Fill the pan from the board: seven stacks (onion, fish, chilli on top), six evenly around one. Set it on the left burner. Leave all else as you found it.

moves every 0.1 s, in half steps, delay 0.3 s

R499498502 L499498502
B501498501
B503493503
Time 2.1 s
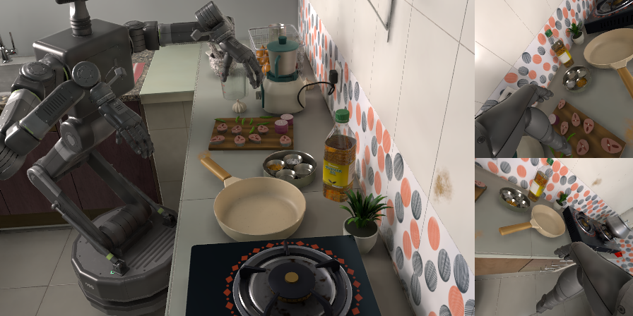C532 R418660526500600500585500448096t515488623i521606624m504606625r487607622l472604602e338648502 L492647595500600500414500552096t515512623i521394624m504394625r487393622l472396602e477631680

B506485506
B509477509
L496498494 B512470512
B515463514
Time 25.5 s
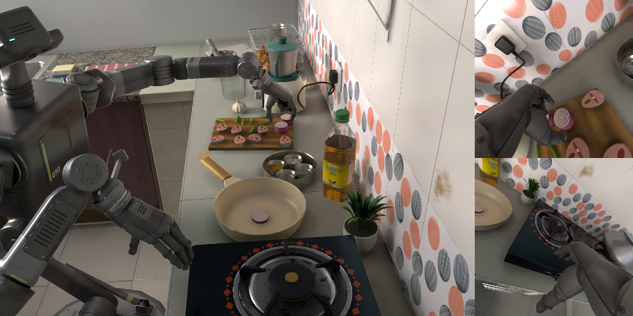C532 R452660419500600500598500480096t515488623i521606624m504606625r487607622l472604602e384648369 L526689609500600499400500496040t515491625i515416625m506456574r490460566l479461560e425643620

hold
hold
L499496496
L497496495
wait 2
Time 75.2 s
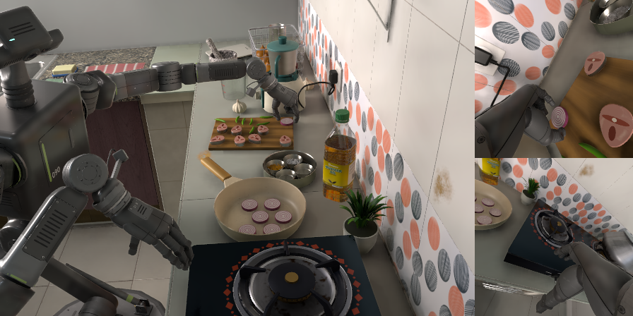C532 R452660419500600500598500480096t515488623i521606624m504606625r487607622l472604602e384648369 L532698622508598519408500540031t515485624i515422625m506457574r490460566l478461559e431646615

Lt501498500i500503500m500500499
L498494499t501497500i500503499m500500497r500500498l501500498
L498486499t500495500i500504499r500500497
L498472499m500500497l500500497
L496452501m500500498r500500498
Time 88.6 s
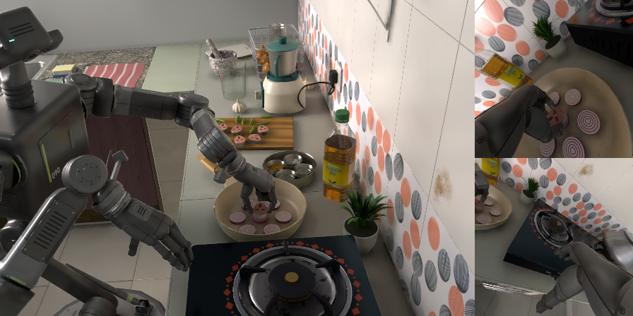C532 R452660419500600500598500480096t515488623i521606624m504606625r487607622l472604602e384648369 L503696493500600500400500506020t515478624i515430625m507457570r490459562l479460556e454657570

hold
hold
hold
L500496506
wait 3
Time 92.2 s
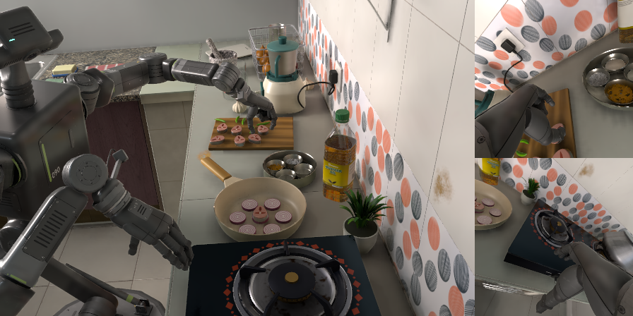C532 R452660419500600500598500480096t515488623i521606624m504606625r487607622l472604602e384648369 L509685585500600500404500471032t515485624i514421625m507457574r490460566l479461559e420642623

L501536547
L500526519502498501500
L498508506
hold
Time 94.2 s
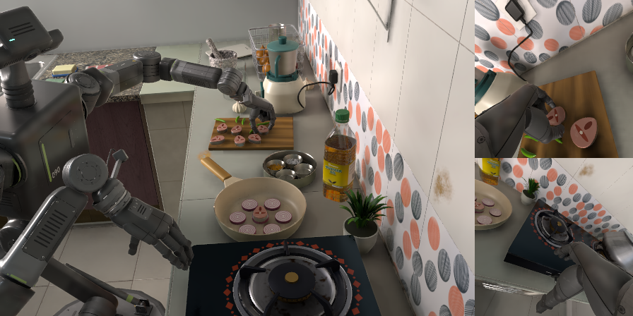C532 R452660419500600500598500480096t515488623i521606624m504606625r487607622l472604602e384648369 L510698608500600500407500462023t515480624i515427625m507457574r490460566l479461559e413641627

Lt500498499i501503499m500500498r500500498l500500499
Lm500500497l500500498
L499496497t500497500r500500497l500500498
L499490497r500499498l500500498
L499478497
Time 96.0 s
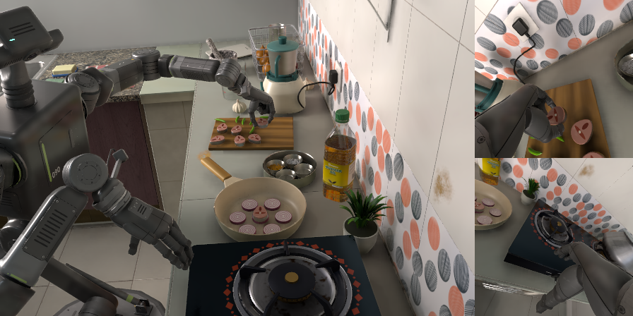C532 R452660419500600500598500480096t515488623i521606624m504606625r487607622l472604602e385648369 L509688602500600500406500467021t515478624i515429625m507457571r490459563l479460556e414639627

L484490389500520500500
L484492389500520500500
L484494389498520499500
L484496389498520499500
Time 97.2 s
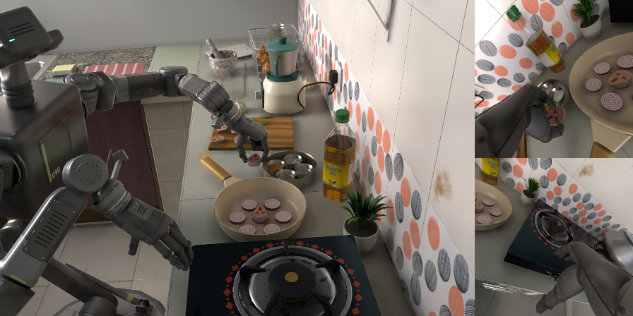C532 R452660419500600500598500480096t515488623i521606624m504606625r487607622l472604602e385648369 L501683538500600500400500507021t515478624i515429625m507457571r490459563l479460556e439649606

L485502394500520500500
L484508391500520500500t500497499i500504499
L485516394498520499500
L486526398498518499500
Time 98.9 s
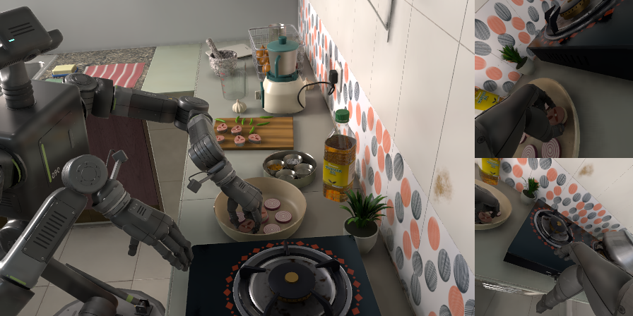C532 R452660419500600500598500480096t515488623i521606624m504606625r487607622l472604602e384648369 L494698480500600500409500542020t515478625i515430625m507457570r490459562l479460556e454659568

hold
hold
L497498501t500498500i500502500
L497500501t500499500i500501500
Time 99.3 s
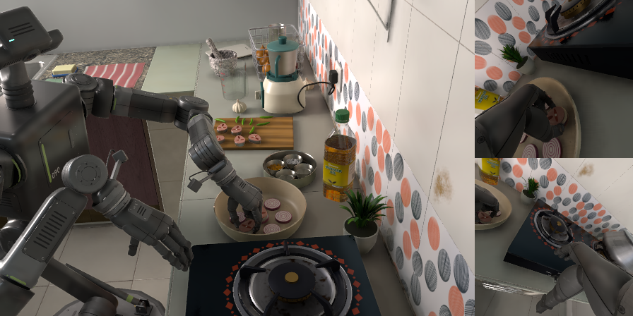C532 R452660419500600500598500480096t515488623i521606624m504606625r487607622l472604602e384648369 L494698481500600500409500542020t515478625i515430625m507457570r490459562l479460556e454659568

Lt500501500i500499500
Lt500502500i500498500
Lt500503500i500498500
L499496504t500503500i500497500
L499480504500498500500t500506500i500494500m500500502r500500502l500500501
L499462510500496500500m500500503l500500502
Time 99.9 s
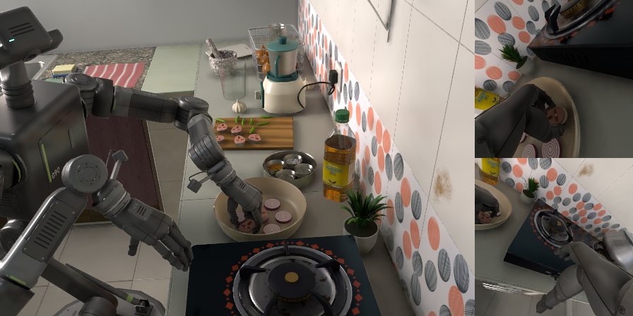C532 R452660419500600500598500480096t515488623i521606624m504606625r487607622l472604602e384648369 L494699480500600500409500542023t515480625i515428625m507457570r490459562l479460556e454659568

L501444534500488500500i500496500m500500503r500500502
L504438563500478500500r500500502l500500502
L504448588500468500500m500500501
L505464603500464500500r500500502e487480563
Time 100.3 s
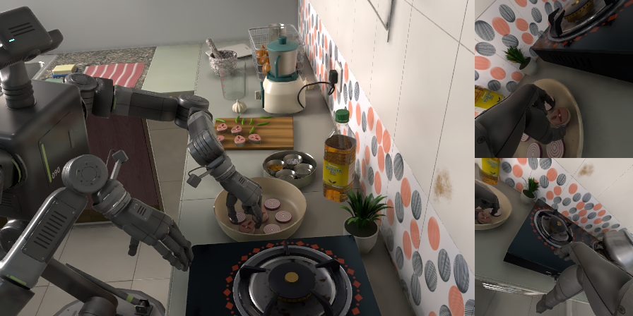C532 R452660419500600500598500480096t515488623i521606624m504606625r487607622l472604602e384648369 L494694482500600500409500540031t515485625i515422625m507457572r490459564l478461558e455658569

L507478612500462500500e480484571
L507486612500464500500e475488570
L505494611500464500500e470494566
L507498612502464501500e466494564
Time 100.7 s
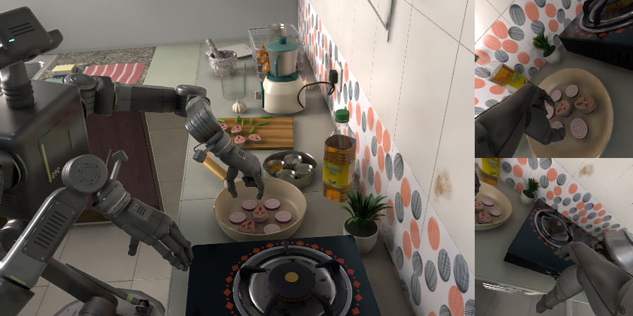C532 R452660419500600500598500480096t515488623i521606624m504606625r487607622l472604602e384648369 L495685500500600500402500519033t515486625i515421625m507457574r490459566l478461559e453654579

L507500612502464501500m499500501e464492562
L507500612500464500500e463490561
L507502612500464500500e462488557
L507502612500462500500
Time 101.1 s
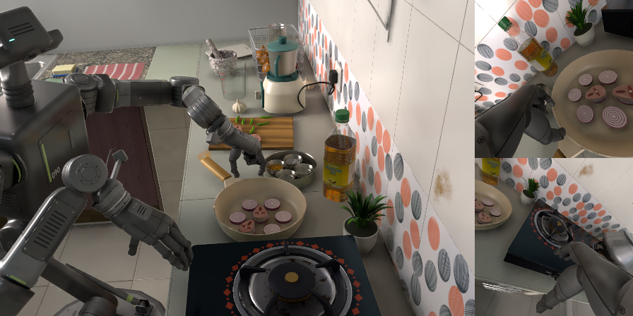C532 R452660419500600500598500480096t515488623i521606624m504606625r487607622l472604602e384648369 L497684523500600500400500493033t515486625i515421625m507457574r490459566l478461559e447652593

L507500612500462500500
L505502611502464501500
L505500609502464501500
L507502610500464500500
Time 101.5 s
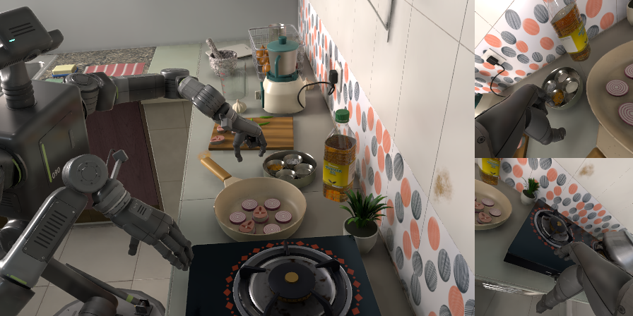C532 R452660419500600500598500480096t515488623i521606624m504606625r487607622l472604602e384648368 L498684546500600499406500466033t515486625i515421625m506457574r490459566l478461559e439649606

L507502612500464500500
L505504609500464500500
L505512609502462501500e468482527
L505520603502464501500
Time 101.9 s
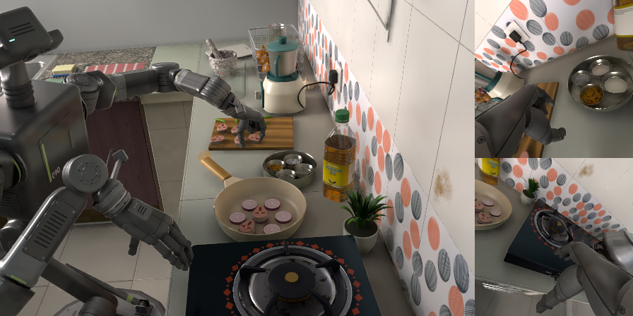C532 R452660419500600500598500480096t515488623i521606624m504606625r487607622l472604602e384648369 L500685567500600500416500446033t515486625i515421625m506457574r490459566l478461559e430647615

L504530575501474498500
L501536547501482498500
L500526519
hold
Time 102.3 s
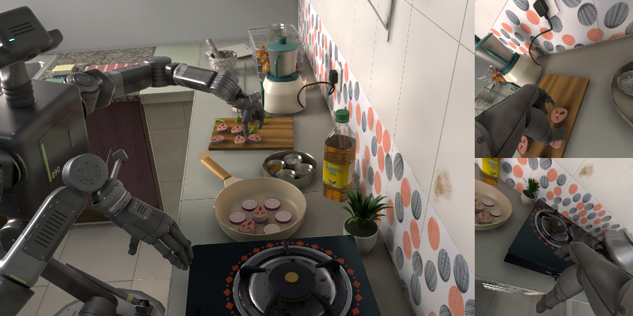C532 R452660419500600500598500480096t515488623i521606624m504606625r487607622l472604602e384648369 L502688589500600500433500426033t515486625i515421625m506457574r490459566l478461559e423644621

hold
hold
hold
L498496499500498500500
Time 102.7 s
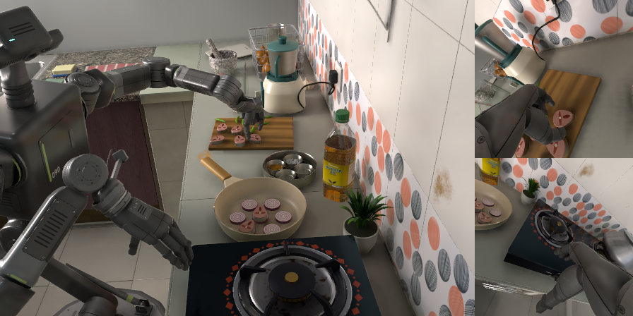C532 R452660419500600500598500480096t515488623i521606624m504606625r487607622l472604602e384648369 L502693595500600500439500421033t515486625i515421625m506457574r490459566l478461559e421645622

L498506499t500495499i500505500
L498522499500500500500
L498528499t500495500i500505500
L498520499t500496500i500505500
Li500505500
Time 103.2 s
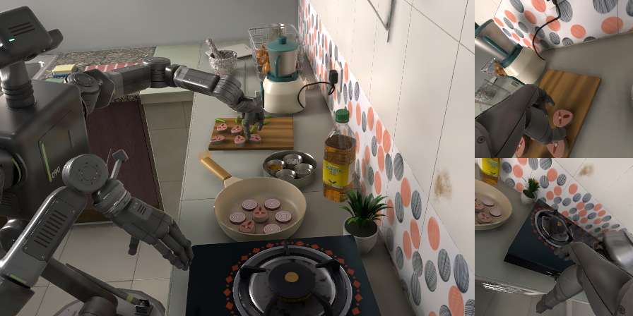C532 R452660419500600500598500480096t515488623i521606624m504606625r487607622l472604602e384648369 L502693595500600500439500420031t515485625i515422625m506457574r490459566l478461559e422645621

L498502499t500496500i500505500
Lt500496500i500505500
Lt500499500i500501500
Lt500498499i500503499m500500498r500500498l501500499
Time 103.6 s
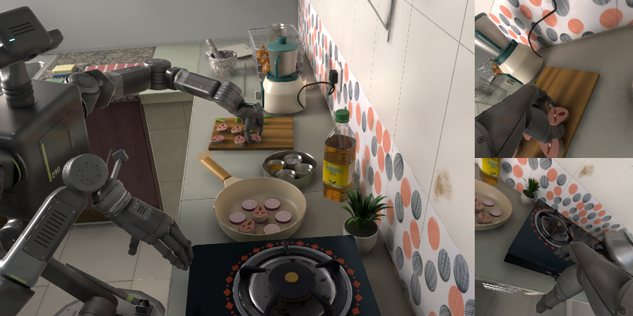C532 R452660419500600500598500480096t515488623i521606624m504606625r487607622l472604602e384648369 L502698595500600500439500421023t515480624i515427625m506457574r490459566l478461559e422647621

Lt500497499i500505499r500500497l501500498
L498494499m501500497
L498486499t500496500r500500498l500500498
L498470499m500500498
L498454499
L497456501
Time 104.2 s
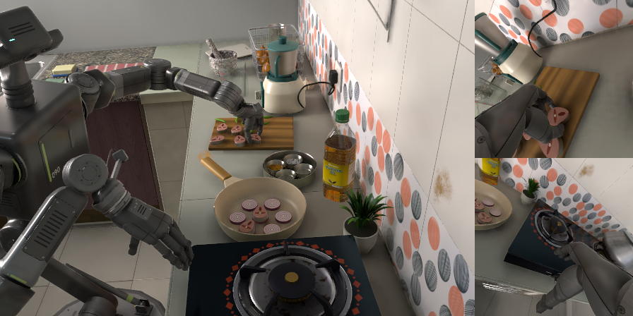C532 R452660419500600500598500480096t515488623i521606624m504606625r487607622l472604602e384648369 L502698595500600500439500421021t515479624i515430625m506457572r490459564l479460558e422647621

L498472499
hold
hold
hold
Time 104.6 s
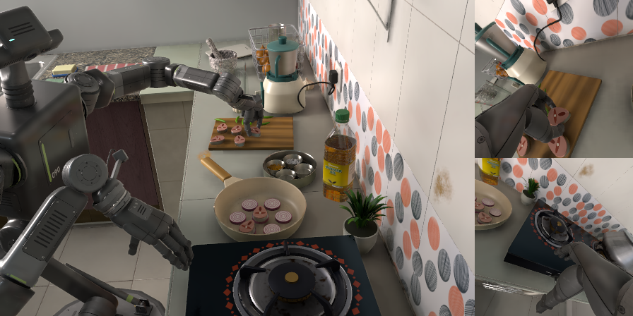C532 R452660419500600500598500480096t515488623i521606624m504606625r487607622l472604602e384648369 L502691595500600500439500421020t515479624i515430625m506457570r490459563l479460556e422645622

hold
hold
L499498497
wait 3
L501486466500502500500
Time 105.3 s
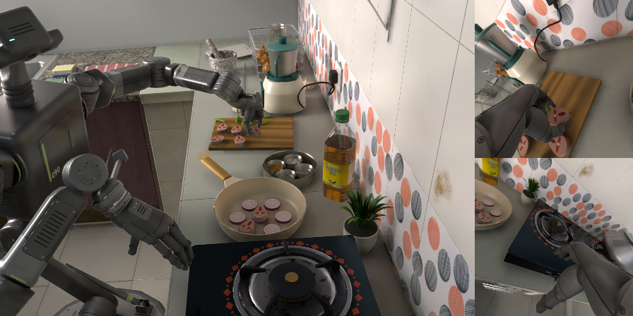C532 R452660419500600500598500480096t515488623i521606624m504606625r487607622l472604602e384648369 L502690595500600500439500421020t515479624i515430625m506457570r490459563l479460556e422645621

L501474433500504500500
L505470403500506500500
L507474392500506500500e560512448
L507480384500506500500e565512439
L508484382500506500500e565512433
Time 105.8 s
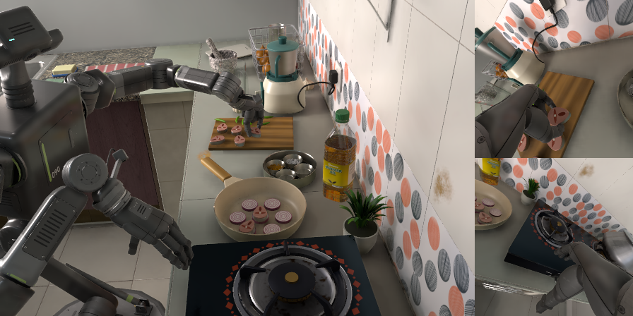C532 R452660419500600500598500480096t515488623i521606624m504606625r487607622l472604602e384648369 L502689591500600500438500421020t515479624i515430625m506457570r490459563l479460556e425646619

L507492384500506500500
L507492384500506500500
L505494384500508500500e555500419
L506496382500508500500e554476421
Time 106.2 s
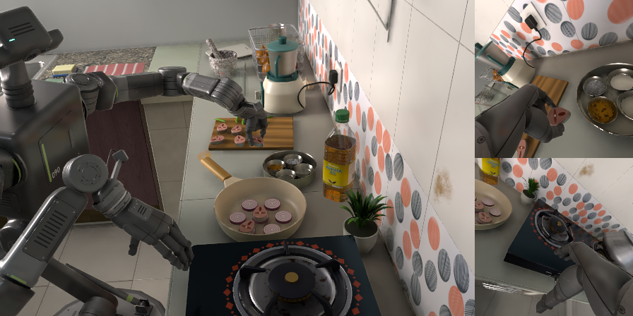C532 R452660419500600500598500480096t515488623i521606624m504606625r487607622l472604602e385648369 L504684565500600500435500424020t515479624i515430625m506457570r490459563l479460556e438649607

L505496384500506500500e550456420
L507496384500506500500e547448417
L507494384498508499500e541446410
L505498384498506499500e534446406
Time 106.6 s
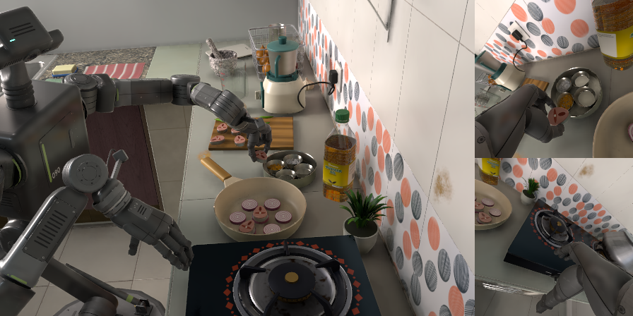C532 R452660419500600500598500480096t515488623i521606624m504606625r487607622l472604602e385648369 L506684541500600500431500428020t515479624i515430625m506457570r490459563l479460556e450649590

L507498384498506499500e526456397
L507504386500506500500e517480394
L507514386500508500500e509500391
L507524391499508497500e502512393
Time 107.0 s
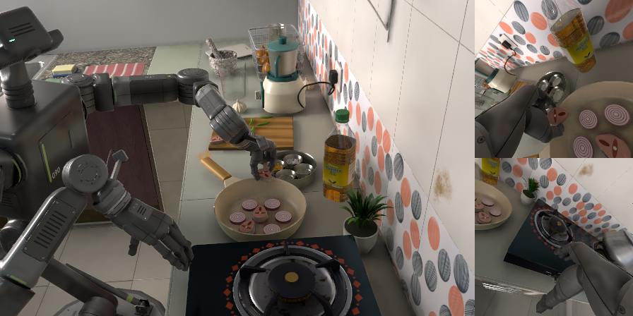C532 R452660419500600500598500480096t515488623i521606624m504606625r487607622l472604602e384647369 L507683516500600500428500431020t515479624i515430625m506457570r490459563l479460556e458637572

L506542407499506497500
L503556427498504499500
L501556458
L499542485
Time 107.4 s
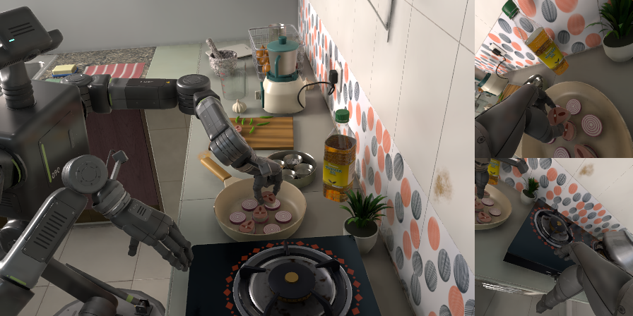C532 R452660419500600500598500480096t515488623i521606624m504606625r487607622l472604602e384648369 L509687492500600501424500434020t515479624i515430625m506457570r490459563l479460556e460636549

L500520500
L499506504
hold
L497498501500502500500
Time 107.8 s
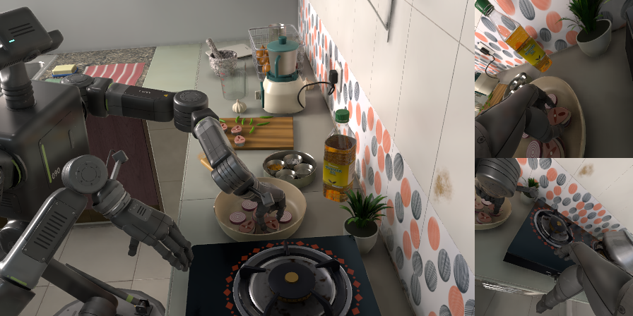C532 R452660419500600500598500480096t515488623i521606624m504606625r487607622l472604602e385648369 L510697481500600500423500436020t515479624i515430625m506457570r490459563l479460556e459642538

hold
hold
hold
hold
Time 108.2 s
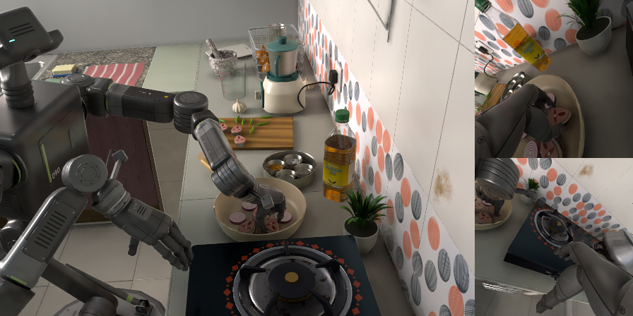C532 R452660419500600500598500480096t515488623i521606624m504606625r487607622l472604602e385648369 L510698482500600500423500436020t515479624i515430625m506457570r490459563l479460556e458643538

L498496506
hold
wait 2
L499498502t499497500i500503500
L499500502t500499500i500501500
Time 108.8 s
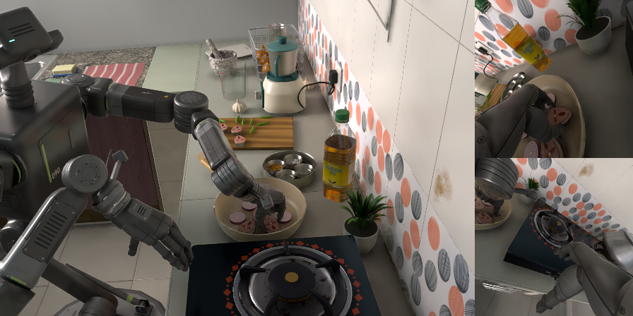C532 R452660419500600500598500480096t515488623i521606624m504606625r487607622l472604602e385648369 L510698482500600500423500436020t515479624i515430625m506457570r490459563l479460556e459642539

Lt500501500i500499500
Lt500501500i500499500
L499498504t500502500i500498500
L499494504t500503500i500498500
L499482504t500506500i500494500m500500501r500500501l500500501
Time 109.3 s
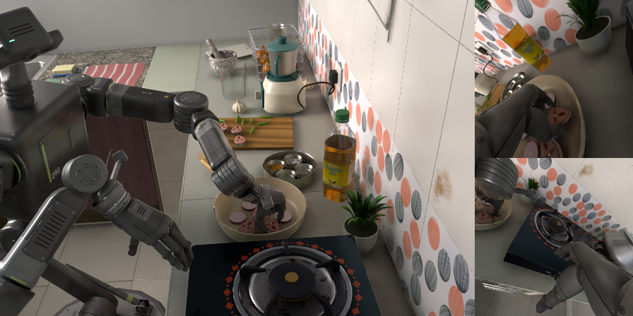C532 R452660419500600500598500480096t515488623i521606624m504606625r487607622l472604602e385648369 L510699482500600500423500436021t515479625i515429626m506457570r490459563l479460556e459643538

L497464509i500493500m500500502r500500502l500500502
L494446532500506500500m500500503e509468541
L487438559500512500500i500498500r500500502l500500502e511464573
L484446585500514500500m500499502e508470602
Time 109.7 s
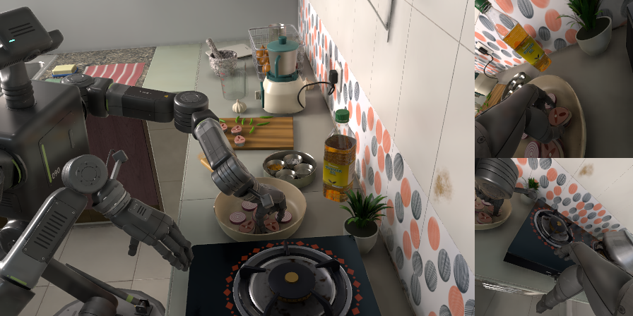C532 R452660419500600500598500480096t515488623i521606624m504606625r487607622l472604602e385648369 L510698482500600500423500436025t515482625i515427626m506457570r490459563l479460556e459642539

L480464599500516500500e499482616
L480480605500518500500m500500501e490490619
L479484607500518500500e479490619
L478492609499518502500e471494619
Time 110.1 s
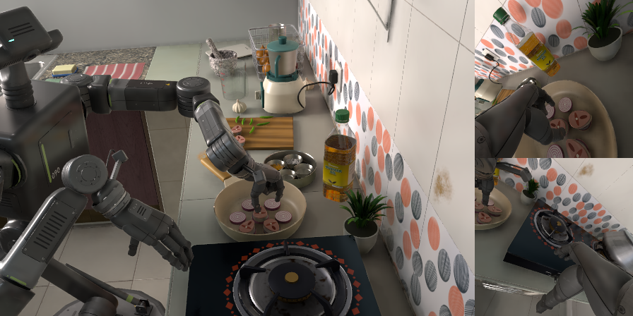C532 R452660419500600500598500480096t515488623i521606624m504606625r487607622l472604602e385647369 L508688490500600500419500441032t515486625i515421626m506457573r491460565l479461559e461636553

L478496609499518502500e461496616
L478500609500518500500e452498612
L479500607500516500500e443498607
L476504608501516503500e436500603
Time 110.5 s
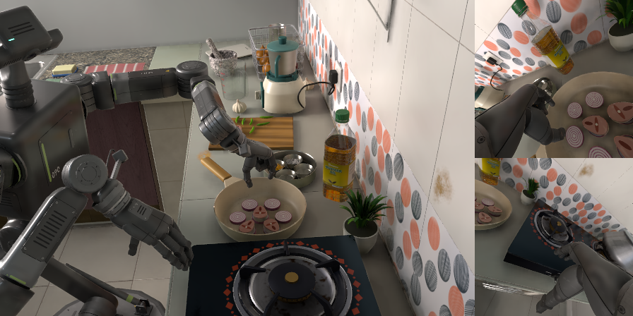C532 R452660419500600500598500480096t515488623i521606624m504606625r487607622l472604602e384647368 L504683514501600500412500453033t515486625i515421626m506457574r491460566l478461559e457634578

L478502609500518500500e427498598
L479500607500518500500e418496593
L478500609500518500500e410494586
L479500607500518500500
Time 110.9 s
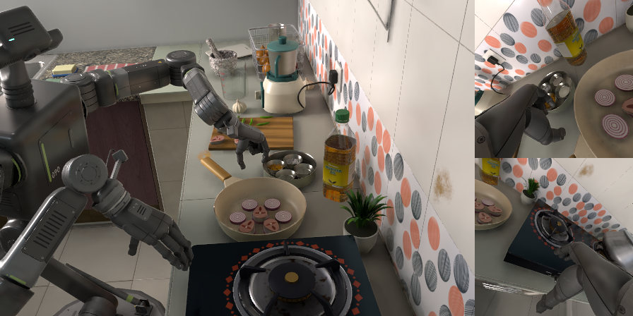C532 R452660419500600500598500480096t515488623i521606624m504606625r487607622l472604602e384648368 L500684537500600500407500464033t515486625i515421626m506457574r491460566l478461559e445634601

L477504606500518500500
L479504607500516500500
L480506605500516500500
L480510605500518500500
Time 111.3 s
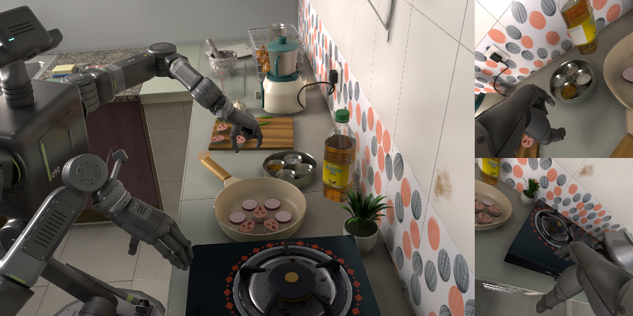C532 R452660419500600500598500480096t515488623i521606624m504606625r487607622l472604602e384647369 L496685559500600500403500476033t515486625i515421626m506457574r491460566l478461559e427633619

L480520597500518500500
L484530573500512500500
L490536543500508500500
L496526520
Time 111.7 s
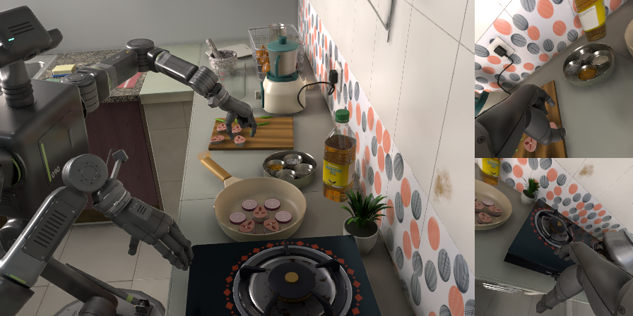C532 R452660419500600500598500480096t515488623i521606624m504606625r487607622l472604602e384647369 L491686581500600500401500489033t515486625i515421626m506457574r491460566l478461559e407632630

hold
hold
hold
hold
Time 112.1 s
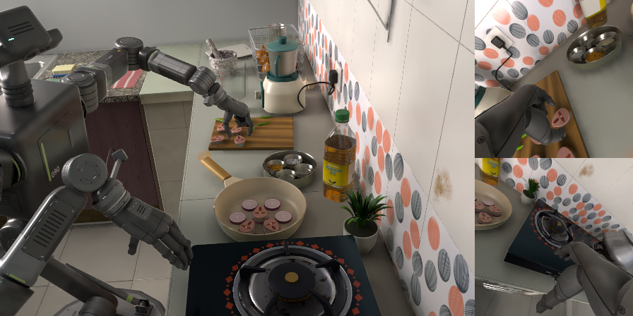C532 R452660419500600500598500480096t515488623i521606624m504606625r487607622l472604602e384647369 L489693592500600500400500496033t515486625i515421626m506457574r491460566l478461559e399631633

hold
L500498494
hold
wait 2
L501514498t500495500i500505500
